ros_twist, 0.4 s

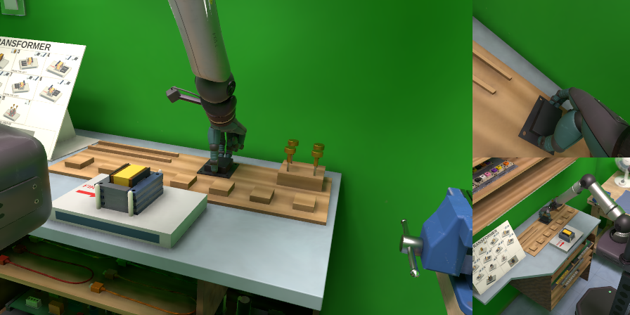R 717 -38 27, 0 0 -100, 100 7 0, 63, tips 15 7 124, 24 85 125, 7 85 125, -10 40 59, -21 39 54. Base. Camera -103 -341 361, 89 29 -34, 33 -94 6

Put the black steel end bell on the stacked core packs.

twist: {linear: {x: 0.000, y: 0.001, z: 0.057}, angular: {x: 0.00, y: 0.00, z: 0.00}}
gripper: {position: 0.048}
thumb: {thumb_x: 0.002, thumb_y: 0.003, thumb_z: 0.000}
index: {index_x: 0.000, index_y: 0.000, index_z: 0.000}
middle: {middle_x: 0.000, middle_y: 0.000, middle_z: 0.000}
ring: {ring_x: 0.000, ring_y: 0.002, ring_z: -0.003}
little: {little_x: -0.001, little_y: 0.002, little_z: -0.003}
cmd_vel: {linear: {x: 0.000, y: 0.000}, angular: {z: 0.000}}
